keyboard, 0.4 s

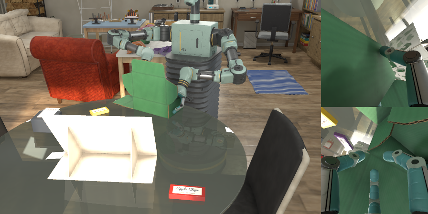R -144 648 1687, -24 71 -66, 93 -4 -37, 38, tips 0 -28 146, 23 13 146, -24 13 147. L 48 730 1560, -42 71 -56, 80 -1 -61, 12, tips 0 19 147, 11 -7 147, -10 -6 147. Base. Camera 762, -1 41 91, 100 2 0

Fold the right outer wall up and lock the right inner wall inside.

R> a16 f5 w33 i8 e3 l14 z46 thumb 0 -15 0 index 14 8 0 middle -14 8 0 L> x12 thumb 0 -5 -2 index -5 3 -3 middle 5 3 -3
